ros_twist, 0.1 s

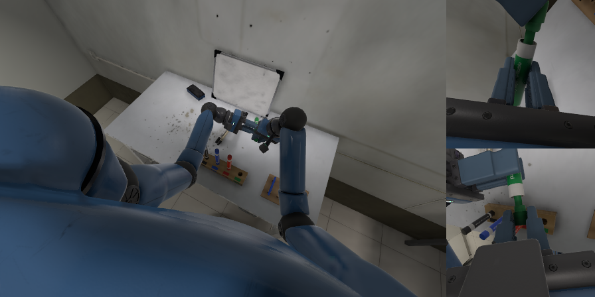R 515 57 974, 15 39 -91, 8 -92 -38, 19. L 578 77 940, 13 -96 -26, -41 19 -90, 19. Base. Camera 90 26 1603, 45 19 -87, 40 -92 0

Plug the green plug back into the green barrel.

right_twist: {linear: {x: 0.038, y: 0.012, z: -0.016}, angular: {x: 0.00, y: 0.00, z: 0.00}}
right_gripper: {position: 0.000}
left_twist: {linear: {x: 0.000, y: 0.000, z: 0.000}, angular: {x: 0.00, y: 0.00, z: 0.00}}
left_gripper: {position: 0.000}
cmd_vel: {linear: {x: 0.000, y: 0.000}, angular: {z: 0.00}}
